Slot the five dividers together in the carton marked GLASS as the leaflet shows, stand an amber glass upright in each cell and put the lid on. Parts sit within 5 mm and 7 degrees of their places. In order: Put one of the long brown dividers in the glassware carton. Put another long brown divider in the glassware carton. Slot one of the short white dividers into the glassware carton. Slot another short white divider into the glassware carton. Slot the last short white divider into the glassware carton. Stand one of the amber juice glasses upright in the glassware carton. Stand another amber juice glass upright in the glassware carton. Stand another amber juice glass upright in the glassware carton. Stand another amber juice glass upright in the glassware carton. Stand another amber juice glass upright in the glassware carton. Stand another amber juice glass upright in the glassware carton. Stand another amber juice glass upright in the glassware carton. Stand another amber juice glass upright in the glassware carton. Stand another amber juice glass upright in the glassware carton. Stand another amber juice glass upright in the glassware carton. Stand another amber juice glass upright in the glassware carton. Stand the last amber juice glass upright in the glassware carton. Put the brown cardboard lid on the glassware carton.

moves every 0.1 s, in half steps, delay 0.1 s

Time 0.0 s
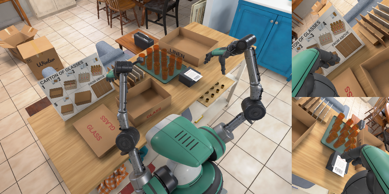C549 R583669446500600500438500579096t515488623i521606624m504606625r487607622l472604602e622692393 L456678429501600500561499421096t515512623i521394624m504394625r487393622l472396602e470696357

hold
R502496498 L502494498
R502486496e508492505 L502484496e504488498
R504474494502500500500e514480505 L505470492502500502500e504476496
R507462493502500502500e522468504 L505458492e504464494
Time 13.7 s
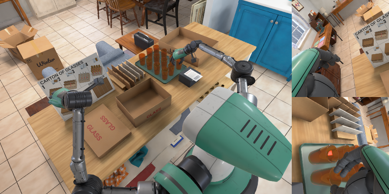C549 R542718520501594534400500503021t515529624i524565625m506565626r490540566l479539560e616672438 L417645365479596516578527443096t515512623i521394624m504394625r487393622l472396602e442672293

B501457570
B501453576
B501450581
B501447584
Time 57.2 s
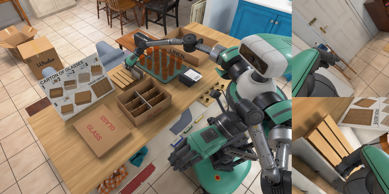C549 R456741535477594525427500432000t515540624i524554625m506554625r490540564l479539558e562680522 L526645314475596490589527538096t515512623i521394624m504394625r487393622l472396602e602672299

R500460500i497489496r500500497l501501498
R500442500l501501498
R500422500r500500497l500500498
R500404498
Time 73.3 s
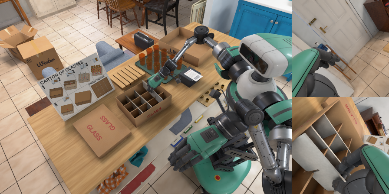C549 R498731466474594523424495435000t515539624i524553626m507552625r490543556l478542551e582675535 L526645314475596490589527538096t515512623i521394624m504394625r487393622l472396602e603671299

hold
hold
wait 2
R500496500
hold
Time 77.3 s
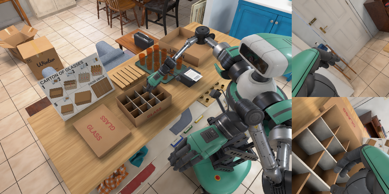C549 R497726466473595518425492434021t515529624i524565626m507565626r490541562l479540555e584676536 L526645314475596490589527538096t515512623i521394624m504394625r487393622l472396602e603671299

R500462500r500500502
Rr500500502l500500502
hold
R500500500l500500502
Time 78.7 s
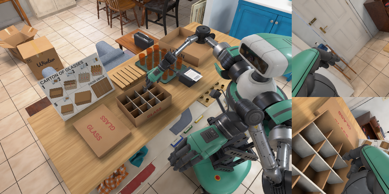C549 R497719466473595518425492434071t515489623i516605624m506544576r490541566l479539560e584675536 L526645314475596490589527538096t515512623i521394624m504394625r487393622l472396602e603671299

R485500509500502500500t500505501i500495501
R456500522502506498500t500511501i500489501
R427500536502510498500t500513501i500488501
R410500545504512498500t500510500i500491500
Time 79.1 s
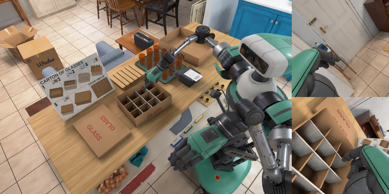C549 R494719468474595519424493435062t515494624i515599625m506544574r490541566l479539560e582674536 L526645314475596490589527538096t515512623i521394624m504394625r487393622l472396602e603671299

R403500550504512498500t500506501i500493501m500500499r500500499l500500499
R403500550504512498500t500501500i500498500m501500500r500499500l500499500
R403498550504512498500t500503500i500497500m501500500
R403498550504512498500t500511500i500490500m500500498r500500498l500500499e446482453
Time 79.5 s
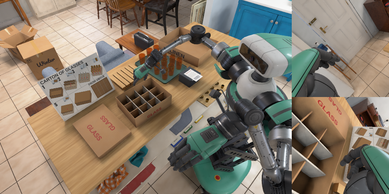C549 R475719477478595523419496441048t515503625i515589626m506544574r490540566l479539559e573671530 L526645314475596490589527538096t515512623i521394624m504394625r487393622l472396602e603671299

R401498550504512500500t500502500i500499500m499500500r500501500l500501500e442484449
R401498550504514500500e441488441
R410500546504512500500r500500501l500500501
R422500542504510500500
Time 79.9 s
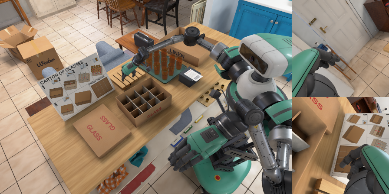C549 R455719487482595527414499449042t515508625i515586626m506543574r490541566l479540559e561668519 L526645314475596490589527538096t515512623i521394624m504394625r487393622l472396602e603671299

R445500529504506500500
R473498514
hold
hold
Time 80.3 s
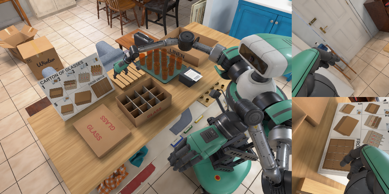C549 R444720493485594530412501453044t515506625i515587625m506544574r490540566l479539560e553669510 L526645314475596490589527538096t515512623i521394624m504394625r487393622l472396602e603671299

hold
hold
B502501494
B507504484
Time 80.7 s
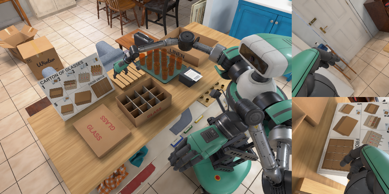C549 R444719493484594530412500453044t515506625i515587625m506544574r490540566l479539560e554669510 L526645314475596490589527538096t515512623i521394624m504394625r487393622l472396602e603671299

B513508471
B519512460
B524514449
B528516440
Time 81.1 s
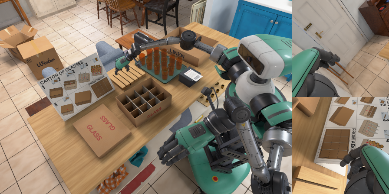C549 R446719503486594531409500459044t515506625i515587625m506544574r490540566l479539560e557669512 L515645319474596491591527531096t515512623i521394624m504394625r487393622l472396602e590671298

B532518431
B535520424
B538521419
B539521417
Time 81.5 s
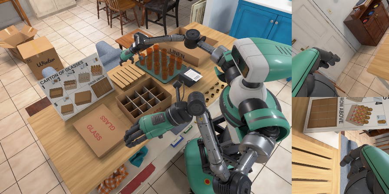C549 R454719528492594533403500477044t515506625i515587625m506544574r490540566l479539560e564669516 L488645333473596496595527514096t515512623i521394624m504394625r487393622l472396602e558671299

B540521415
B539521416
B538521419
B535520424
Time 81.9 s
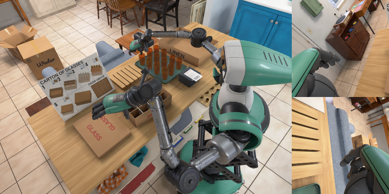C549 R470719556500594534400500500044t515506625i515587625m506544574r490540566l479539560e575669519 L457645359474596503596526491096t515512623i521394624m504394625r487393622l472396602e518671310

B533518430
B529517438
B524514447
B519512458
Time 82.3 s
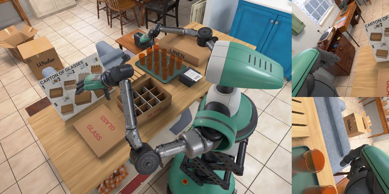C549 R489719577507594533402500520044t515506625i515587625m506544574r490540566l479539560e585669519 L437645386475596508592526472096t515512623i521394624m504394625r487393622l472396602e487671325

B514508470
B508505482
hold
hold
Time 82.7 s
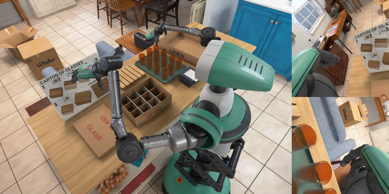C549 R499720585510594532404500529044t515506625i515587625m506544574r490540566l479539560e589669519 L430645400476596510589526464096t515512623i521394624m504394625r487393622l472396602e474671335

hold
hold
hold
hold
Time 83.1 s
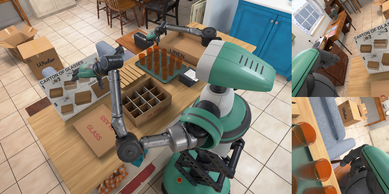C549 R500719585510594533404500529044t515506625i515587625m506544574r490540566l479539560e589669519 L431645400475596510589527463096t515512623i521394624m504394625r487393622l472396602e474671335

hold
hold
R486520501
R472542504
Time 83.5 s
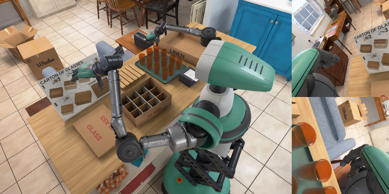C549 R500719585510594533404500529044t515506625i515587625m506544574r490540566l479539560e589669519 L430645400475596510589527464096t515512623i521394624m504394625r487393622l472396602e474671335

R466558503
R473556506t500501500i500498500
R486548503t500503500i500495500
R496536502
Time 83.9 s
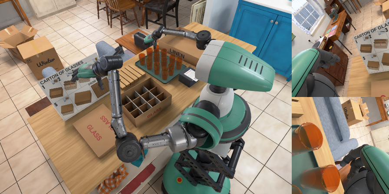C549 R494729586510594532404501529044t515506625i515587625m506544574r490540566l479539560e582674517 L430645400475596510589527464096t515512623i521394624m504394625r487393622l472396602e474671335

R500520500t500503500i500495500
Rt500503500i500495500
Ri500495500
Rt500503500i500495500
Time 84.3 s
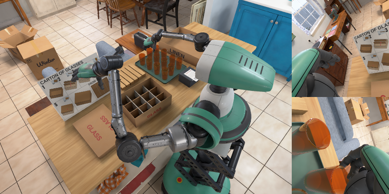C549 R494734586510594532404500529037t515510625i515580626m506544574r490540566l479539560e580677517 L430645400475596510589527464096t515512623i521394624m504394625r487393622l472396602e474671335

Rt500503500i500495500
Rt500499500i500499500
Rt500505499i500494499m500500499r500500499l500500499
R500490498t501511499i501489498m501500497r500500497l501500497
R500476498t501515499i502486498
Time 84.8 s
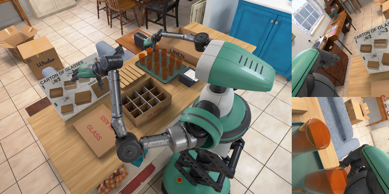C549 R494734586510594533404500529035t515511625i515577626m506544574r490540566l478539560e580676517 L430645400475596510589527464096t515512623i521394624m504394625r487393622l472396602e474671335

R500450500i501487498m500500497r500500497l501501497
R500424500t500516498i501485497m500500497r500500497l501500498e502468498
R498402496m500500497l500500498e503454494
R495390486m500500497r500500497l500500498
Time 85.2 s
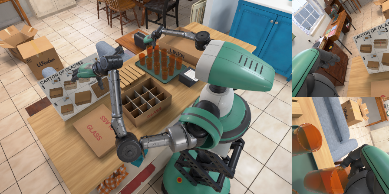C549 R494726586510594533404500529032t515512625i515576625m506544570r491540562l479540556e581673517 L430645400475596510589527464096t515512623i521394624m504394625r487393622l472396602e474671335

R487404463t500515498m500500497l500500498
R478434430m500500497r500500497l500501498
R468466405
R465486393m500500497r499501498l500501498
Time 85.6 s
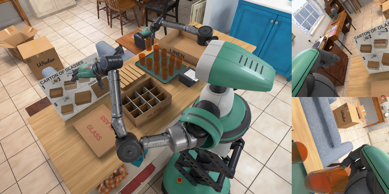C549 R491708579510594533404500529032t515512624i515576625m506544566r491540559l479540553e583664516 L430645400475596510589527464096t515512623i521394624m504394625r487393622l472396602e474671335

R465496389e508474495
R464500386500498500500e501474492
R463500388m500501499r500501499l500501499e491480491
R463500388e483482489
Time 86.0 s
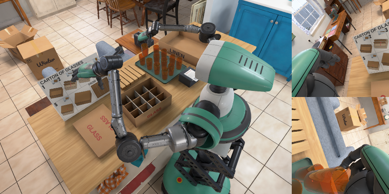C549 R484706557510594533404500529032t515512624i515576625m506544563r490541557l478541552e585659515 L430645400475596510589527464096t515512623i521394624m504394625r487393622l472396602e474671335

R463496388e473480486
R463498388r500502499e467482483
R463498388498498500500e464478479
R463500388
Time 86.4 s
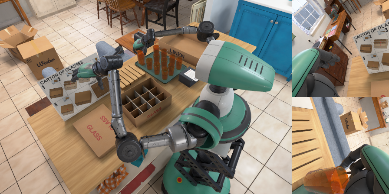C549 R477706534510594533404500529033t515512624i515576625m506545562r490542556l478542551e581655513 L430645400475596510589527464096t515512623i521394624m504394625r487393622l472396602e474671335

R465498389
R465498389
R463498388500498500500e445484463
R463498388e445480457
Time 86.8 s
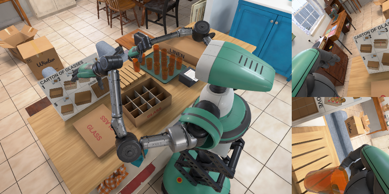C549 R470706512509594533404500528033t515512624i515576625m506545562r490543556l478542551e572652508 L430645400475596510589527464096t515512623i521394624m504394625r487393622l472396602e474671335

R463498388
R465498389
R465500389
R465498389500498500500e443494441
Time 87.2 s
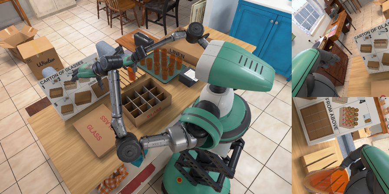C549 R463706489509594533404500527033t515512624i515576625m506545562r490543556l478542551e560649499 L430645400475596510589527464096t515512623i521394624m504394625r487393622l472396602e474671335

R463498388e443496435
R463498388e446498429
R467498393e450504429
R470498403500498500500e456506432
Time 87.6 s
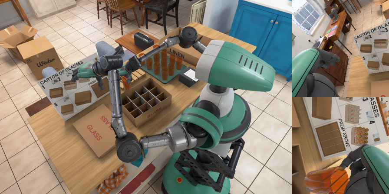C549 R455706467509594533404500526033t515512624i515576625m506545562r490543556l478542551e549649486 L430645400475596510589527464096t515512623i521394624m504394625r487393622l472396602e474671335

R478498432e470508451
R489498467e484502473
R499500494
hold
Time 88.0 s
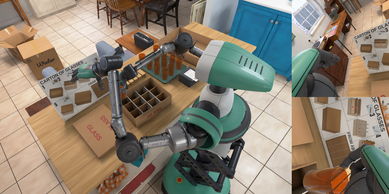C549 R451706452509594533403501526033t515512624i515576625m506545562r490543556l478542551e542650475 L430645400476596510589527464096t515512623i521394624m504394625r487393622l472396602e474671335

hold
hold
R500498498
R500514498500502500500t499515498e496514504
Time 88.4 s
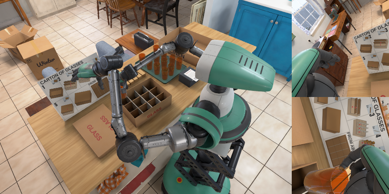C549 R451706452509594533403500526033t515512624i515576625m506545562r490543556l478542551e542650475 L430645400475596510589527464096t515512623i521394624m504394625r487393622l472396602e474671335

R500544500500504500500e487542511
R500574500500504500500e484564519
R500590500
R500588500
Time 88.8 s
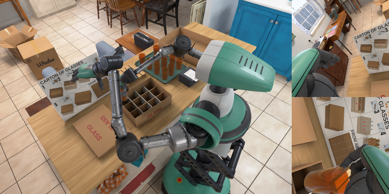C549 R451714452510594533404500527033t514512624i515576625m506545562r490543556l478542551e540657477 L430645400475596510589527464096t515512623i521394624m504394625r487393622l472396602e474672335

R502580498e490550505
R502562498e493548507
R502546500
R502530500t500508499i501492499
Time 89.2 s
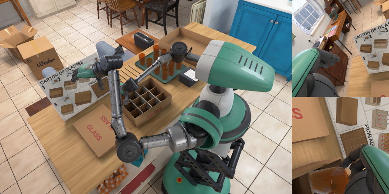C549 R451731452510594533404500528033t514512624i515576625m506545562r490543556l478542551e538667478 L430645400475596510589527464096t515512623i521394624m504394625r487393622l472396602e474671335

R504516498t500501500i500499500
R504506498t500499500i500501500
Rt500499500i500502500
Rt500498500i500502500
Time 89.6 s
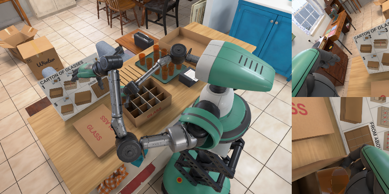C549 R451735452509594533404500528035t514511624i515577625m506545562r490543556l478542551e538670479 L430645400475596510589527464096t515512623i521394624m504394625r487393622l472396602e474671335

Rt500497500i500502500
Ri500503500
R500494500t501500500
R500474500t501501500i501503500
R502450502t500499500i501506500m500500501r500499501l500500501
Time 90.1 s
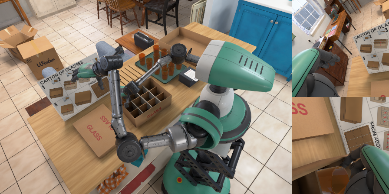C549 R451734452509594533404500528039t514508624i514580625m506545562r490543556l478542551e538670479 L430645400475596510589527464096t515512623i521394624m504394625r487393622l472396602e474671335

R508430519500502500500t500497500i500507500m500499506r500498504l500498504
R519424540l500499503
R530446569500502500500m500500506r500499506l501498505e542464554
R542474592500502500500m500500506r500499505l500500503
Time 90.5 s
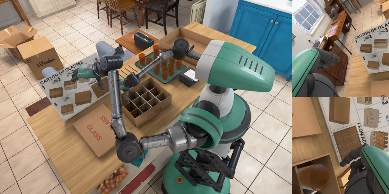C549 R453721457509594533404500528044t514506624i515587625m506544568r490541559l478541554e541664483 L430645400475596510589527464096t515512623i521394624m504394625r487393622l472396602e474671335

R547496604500504498500m500500505r500500504l500500503
R547500606r500500502l500500502
R547500606500504500500r500500502e567498566
R547500606500504500500m500500501e567496558
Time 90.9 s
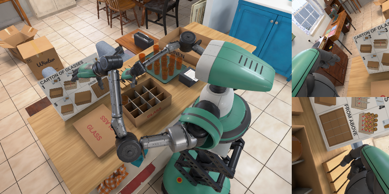C549 R462719478510594533405500530045t514505624i515588625m506544573r490541564l478540558e552662497 L430645400475596510589527463096t515512623i521394624m504394625r487393622l472396602e474671335

R547498604l501500501e568498552
R547498604500504498500r500500501e570504548
R549500605e571508544
R547500604500504500500l500499501e569508538
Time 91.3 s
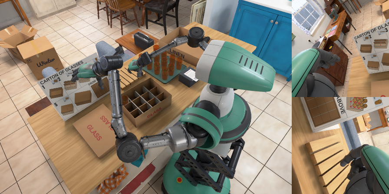C549 R472719499511594532406500533045t514505624i515588625m506544574r490540566l479540559e566661508 L430645400475596510589527464096t515512623i521394624m504394625r487393622l472396602e474671335

R547500604500504500500e567508534
R547500604e564510528
R547498604500504500500e562512523
R547496606e558510521
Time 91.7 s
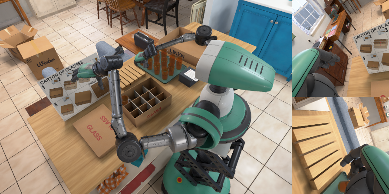C549 R482720521512594532406500535045t514505624i515588625m506544574r490540566l479539560e580664515 L430645400475596510589527464096t515512623i521394624m504394625r487393622l472396602e474671335

R547500606500504500500e555510517
R547500604
R547500604500504500500
R547498604
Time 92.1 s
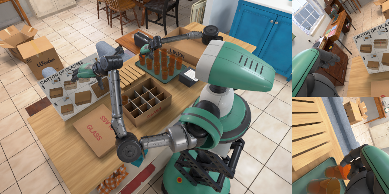C549 R491719542512594532407500537045t514505624i515588625m506544574r490540566l479539560e591666518 L430645400475596510589527464096t515512623i521394624m504394625r487393622l472396602e474671335

R547500604500504500500
R547500604e524506504
R547500604502504500500
R547496604
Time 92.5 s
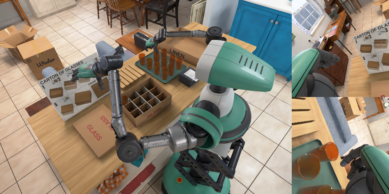C549 R500719563513594531408500539045t514505624i515588625m506544574r490540566l479539560e598669520 L430645400475596510589527464096t515512623i521394624m504394625r487393622l472396602e474671335

R549500605
R547498604500502500500
R542500596500504500500
R535498581
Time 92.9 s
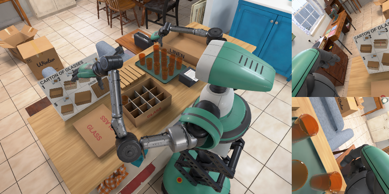C549 R510719585514594531409500540045t514505624i515588625m506544574r490540566l479539560e600671520 L430645400475596510589527464096t515512623i521394624m504394625r487393622l472396602e474671335

R522498548502502500500e488496499
R508498519e494494499
hold
hold
